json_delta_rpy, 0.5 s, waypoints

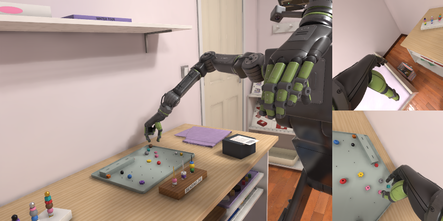R 357 -586 88, 0 0 -100, 81 -59 0, 16, tips 15 25 125, 15 69 126, 6 43 74, -10 40 66, -21 39 60. L 509 227 403, 0 0 -100, -100 0 0, 96, tips 15 12 123, 21 -106 124, 4 -106 125, -13 -107 122, -28 -104 102. Base. Camera 933 502 511, -51 -83 -22, -84 53 -7

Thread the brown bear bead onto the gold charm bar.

{"right": {"position": {"x": -31.0, "y": -92.5, "z": -27.7}, "rotation": {"roll": -0.2, "pitch": 0.2, "yaw": -36.3}, "thumb": {"thumb_x": 0.0, "thumb_y": -0.9, "thumb_z": 0.1}, "index": {"index_x": -0.2, "index_y": 0.5, "index_z": 0.0}, "middle": {"middle_x": -0.1, "middle_y": 0.1, "middle_z": 0.3}, "ring": {"ring_x": 0.0, "ring_y": -0.3, "ring_z": -0.3}, "little": {"little_x": 0.4, "little_y": 0.1, "little_z": 0.0}}, "left": {"position": {"x": 0.1, "y": 0.2, "z": -0.2}, "rotation": {"roll": -0.1, "pitch": 0.0, "yaw": 0.0}}}
